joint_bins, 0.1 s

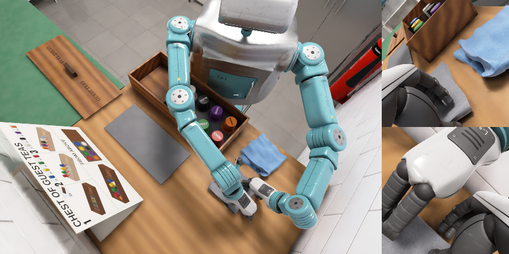R joints 99 -10 -86 39 90 -53 -12, 645 132 21, 0 0 -100, 52 86 0, 28, tips 15 25 125, 21 68 126, 4 68 125. L joints 89 26 -61 56 103 -101 -90, 582 173 20, 0 -1 -100, 52 86 0, 28, tips 15 -25 125, 21 -69 126, 4 -68 125. Torso joints 174. Base. Camera 775 -49 844, -43 -8 -90, -25 97 3

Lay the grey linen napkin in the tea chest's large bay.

128 128 128 128 128 128 128 74 128 128 128 128 128 128 128 128 128 128 128 128 128 128 128 128 76 128 128 128 128 128 128 128 128 128 128 128 128 128
